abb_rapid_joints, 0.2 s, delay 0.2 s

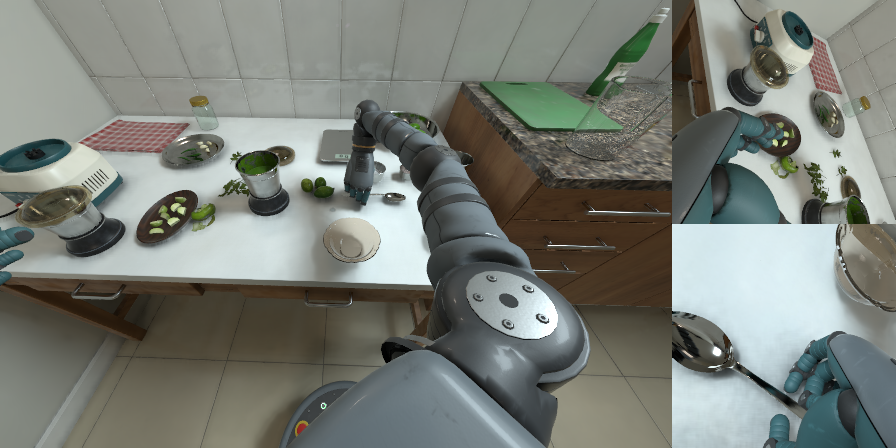R joints 77 55 -71 39 -88 108 37, 423 -459 761, 16 -20 -97, -60 76 -25, 11, tips 17 28 107, 18 65 107, 6 44 75, -10 40 66, -21 39 60. L joints 52 53 -17 137 -118 79 -48, 441 100 1033, 40 -89 -23, -81 -46 36, 96, tips 15 12 123, 21 -106 124, 4 -106 125, -13 -107 122, -28 -104 102. Torso joints 574. Camera 111 -54 1212, 48 -45 -76, -68 -73 0
T_ROB_R: MoveAbsJ [77.2,55.4,-71.1,39.2,-87.6,107.7,36.7], vmax, fine, tool0;
T_ROB_R: g_MoveTo 11.0;
T_ROB_R: Set_thumb [17.2,28.2,106.6];
T_ROB_R: Set_index [17.7,64.9,107.5];
T_ROB_R: Set_middle [6.2,43.5,74.6];
T_ROB_R: Set_ring [-10.0,40.3,65.8];
T_ROB_R: Set_little [-21.3,38.8,59.6];
T_ROB_L: MoveAbsJ [51.6,53.3,-17.5,137.0,-118.4,79.0,-47.6], vmax, fine, tool0;
T_ROB_L: g_MoveTo 96.0;
T_ROB_L: Set_thumb [15.0,12.0,123.1];
T_ROB_L: Set_index [21.1,-105.6,124.2];
T_ROB_L: Set_middle [3.9,-106.2,125.3];
T_ROB_L: Set_ring [-12.6,-106.9,121.5];
T_ROB_L: Set_little [-28.2,-104.4,102.2];
Set_torso [574.0];

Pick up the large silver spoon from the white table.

T_ROB_R: MoveAbsJ [77.8,52.9,-71.9,33.6,-88.8,107.5,32.9], vmax, fine, tool0;
T_ROB_R: g_MoveTo 11.2;
T_ROB_R: Set_thumb [17.1,28.8,106.1];
T_ROB_R: Set_index [16.8,65.7,107.5];
T_ROB_R: Set_middle [6.1,43.5,75.1];
T_ROB_R: Set_ring [-10.0,40.4,66.6];
T_ROB_R: Set_little [-21.0,38.8,60.2];
T_ROB_L: MoveAbsJ [51.8,53.1,-17.7,136.7,-118.5,79.0,-47.7], vmax, fine, tool0;
